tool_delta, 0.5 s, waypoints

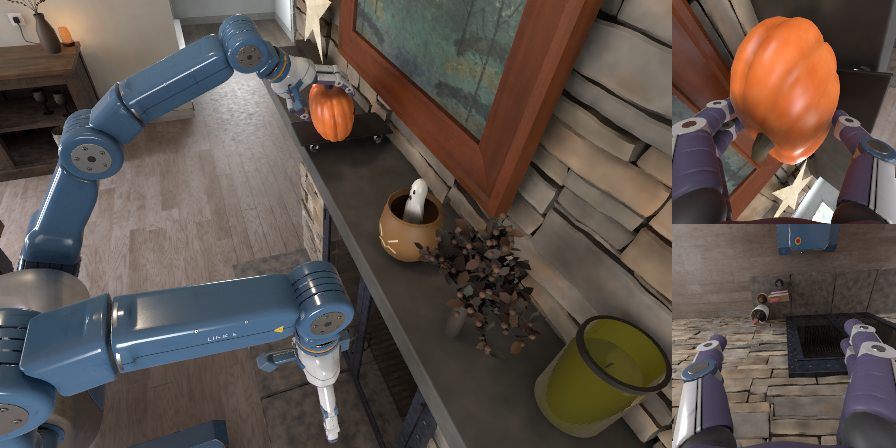R -7 628 281, 0 100 0, -34 0 94, 126, tips 0 -75 146, 12 74 147, -12 74 147. L -1 399 802, 62 64 45, -75 66 10, 94, tips 0 62 146, 12 -52 148, -12 -47 147. Camera 1963, 3 69 72, 100 -4 0

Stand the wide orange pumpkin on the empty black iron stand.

R500499500500500500500 L468516513497500500485t500468500i500522499m500520498
